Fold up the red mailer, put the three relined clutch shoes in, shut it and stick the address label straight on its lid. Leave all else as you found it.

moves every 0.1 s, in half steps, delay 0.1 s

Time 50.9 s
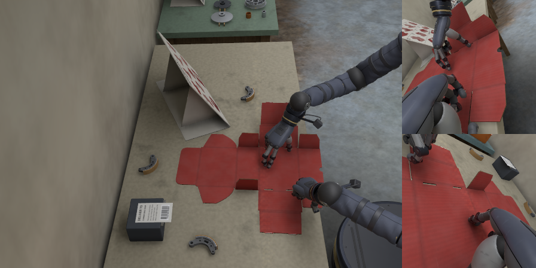C543 R550808541497600499423497436096t515488623i523604625m506607625r490540566l479539560e630773606 L567806488496599510534511406030t516484607i516422608m506457574r490460566l479461560e635759410

hold
Rt500504500
hold
hold
R504528500t500505502m502496502
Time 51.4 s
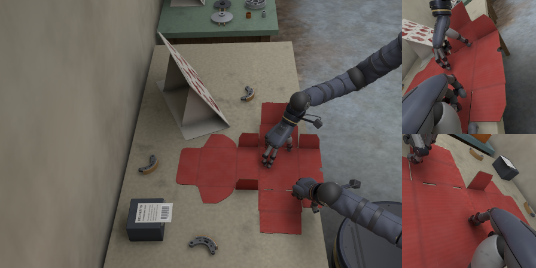C543 R550808541497600499423497436096t515488622i523604625m506607625r490540566l479539560e630773606 L567806488496599510534510406030t516484607i516422608m506457574r490460566l479461560e635759410

hold
Rt500505501
Rt500504500
hold
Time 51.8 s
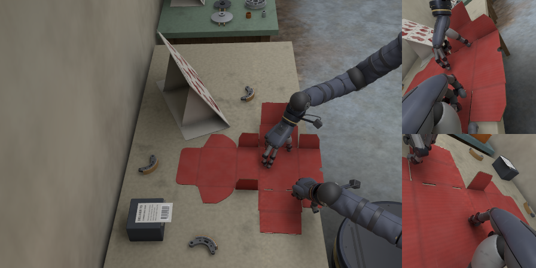C543 R550808541497600499423497436096t515488622i523604625m506606626r490540566l479539560e630773606 L567806488496599510534511406030t516484607i516422608m506457574r490460566l479461560e635759410

hold
hold
Rm502497501
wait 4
Rt501503501m503496501
hold
L495516498
L492534497500502500500
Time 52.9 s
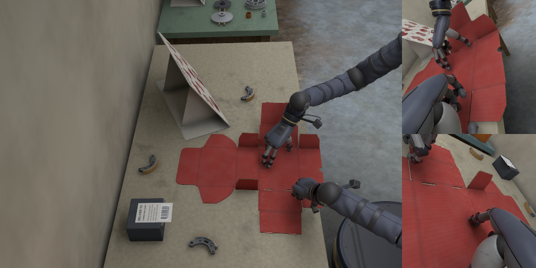C543 R549808541497600499423497436096t515488622i523604625m507606625r490540566l479539560e630773606 L567806488496599510534511406030t516484607i516422608m506457574r490460566l479461560e635759410

L492536501
L494524507
Rt500504501m502497502 L499514512
L500508515
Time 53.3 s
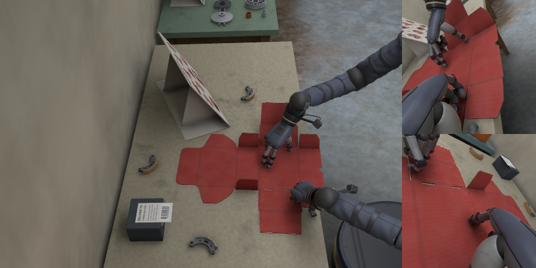C543 R549808541497600499423497436096t515488622i523604625m507606625r490540566l479539560e630773606 L566812488496599510533511406030t516484607i516422608m506457574r490460566l479461560e635761412

L500508520
Rm502496502 L501508522
L500506520
L500506520t501498500
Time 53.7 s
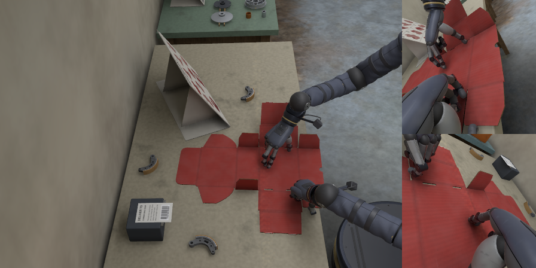C543 R550808541497600499423497436096t515488622i523604625m506606625r490540566l479539560e630773606 L566812491496600509533510406032t515486607i516422608m506457574r490460566l479461560e634762414

L501498517t502497499
Rt502504501 L500486515t503496499
L498474514502500499500t503495498
Rt504504501 L498464516
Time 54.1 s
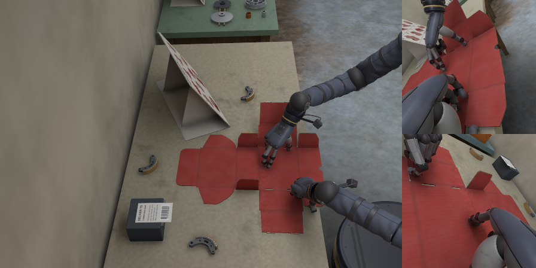C543 R549808541497600499423497436096t513488622i523604625m506606625r490540566l479539560e630773606 L567810492496600509533510406033t516487609i516422608m506457574r490460566l479461560e634762414

L499460522t501494497
Rt505503501m502497502 L498460531
Rt506503501 L501464541t500495497
Rm502497502 L501468552t500495498
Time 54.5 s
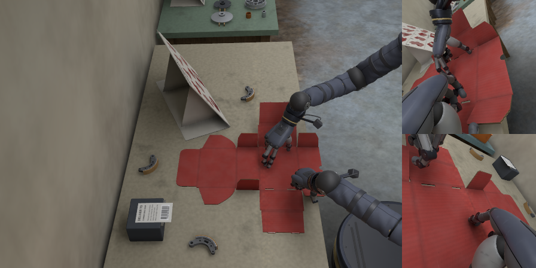C543 R550808542497600499423497436096t513489622i523604625m506606625r490540566l479539560e630773606 L567801496496600509532510406029t517484607i516422608m506457574r490460566l479461560e631761414

Rt506503501 L502480560
L503492566t499498499
Rt507503501 L503508566t499501500
L501522563
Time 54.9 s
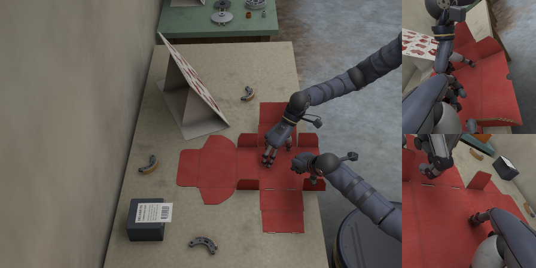C543 R550808542497600499423497436096t514489622i523604625m507606626r490540566l479539560e630773606 L568795508496599509532510406024t517479605i516422608m506457574r490460566l479461560e626763420

L502534554t499504501
Rm501497501 L503540547
Rt507503501 L503544536t499503501
L502544523t500503501
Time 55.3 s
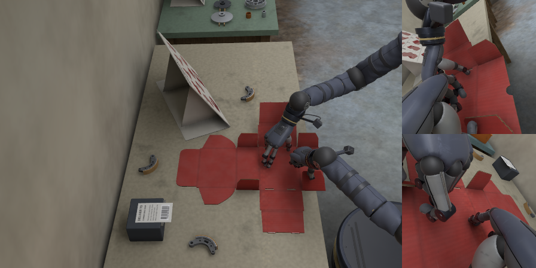C543 R549808542497600499423497436096t514489622i523604625m507606625r490540566l479539560e630773607 L569802519497599510533510406028t516482606i516422608m506457574r490460566l479461560e624768429

L499536512
L498524505
Rm500498501 L497498493t500501500
L496464480
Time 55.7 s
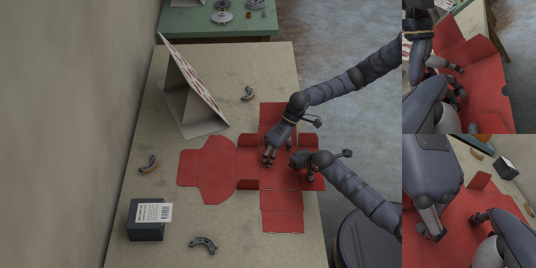C543 R549808542497600499423497436096t515489622i523604625m507606625r490540566l479539560e630773606 L570809522496599510533510406030t516485607i516422608m506457574r490460566l479461560e625770432

Rt507503501 L490438458
L490426437
Rt508503501 L482438419t500499500
L472460405
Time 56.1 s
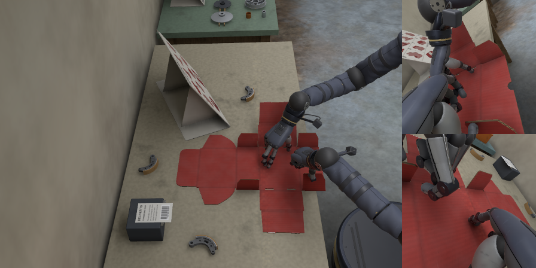C543 R549808542497600499424497435096t515489622i523604625m506606625r490540566l479539560e630773606 L568795511496599510533511406030t516485607i516422608m506457574r490460566l479461560e624765424

L458482399
Rm501498502 L445498400
L435512406
Rt506503500 L429524413
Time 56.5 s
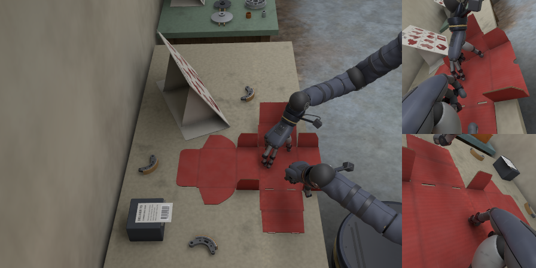C543 R549808542497600499424497436096t516489623i523604625m506606625r490540566l479539560e630773606 L559791490496599510533511406029t516484607i516422608m506457574r490460566l479461560e626757413

L425530415
Rt507502501 L425530415
Rt505503501m500498502 L434534424
L443540435
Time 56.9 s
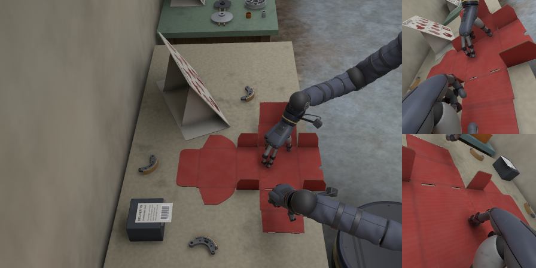C543 R549808542497600499424497436096t517489623i523604625m506606625r490540566l479539560e630773606 L544797472496599510533511406029t516484607i516422608m506457574r490460566l479461560e624754413

Rt504503500 L464542457
Rt503503500 L482542479
Rm501499501 L495532493
L497516497
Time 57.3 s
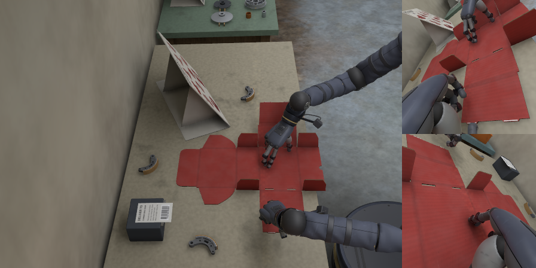C543 R550808542497600499424497436096t517489622i523604625m506606626r490540566l479539560e630773607 L539805464496599510533511406029t516484607i516422608m506457574r490460566l479461560e620755417

Rt502503500 L497506499500500500500
hold
L496502500
Rt502503501
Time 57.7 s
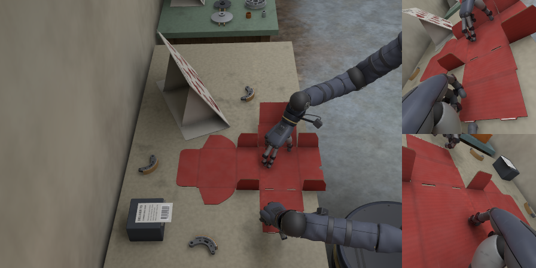C543 R550808542497600499423497436096t516489622i523604625m506607625r490540566l479539560e630773606 L539806464496599510533511406029t516484607i516422608m506457574r490460566l479461560e621756417

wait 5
Rm502498502
Rm502498501
hold
L497504499
hold
hold
Rm502498502
hold
hold
hold
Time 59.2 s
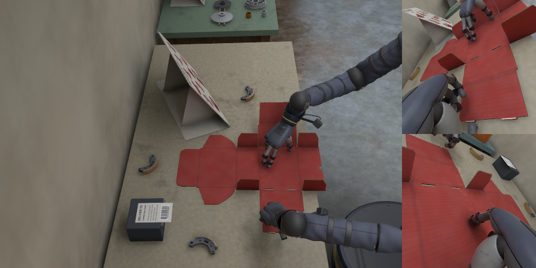C543 R550808542497600499423497436096t516489622i523604625m506606625r490540566l479539560e630773606 L539806464496599510533510406029t516484607i516422608m506457574r490460566l479461560e620756417

Rt501503501
hold
L503514501500498500500
L510534502500494500500
L512538503499494498500
L505528507
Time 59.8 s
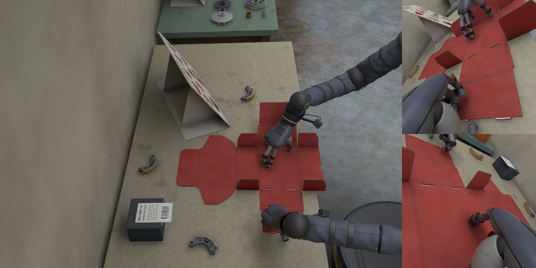C543 R550808541497600499423497436096t516489622i523604625m506606625r490540566l479539560e630773606 L540810464496599509535510407029t516484607i516422608m506457574r490460566l479461560e622757417

L499516512
L498508516
L500508520
L497508519t501500500
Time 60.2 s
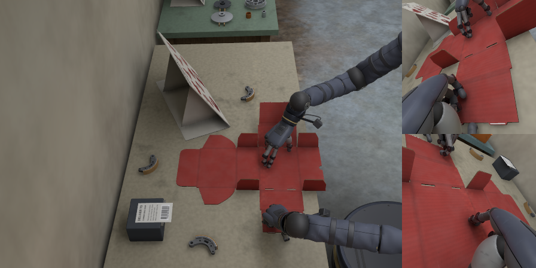C543 R550808542497600499423497436096t516489622i523604625m506606625r490540566l479539560e630773606 L541812466496600509536510407029t515484607i516422608m506457574r490460566l479461560e623758417

Rm502499501 L497506519
L499504518
L498496516
L498482514t503496499
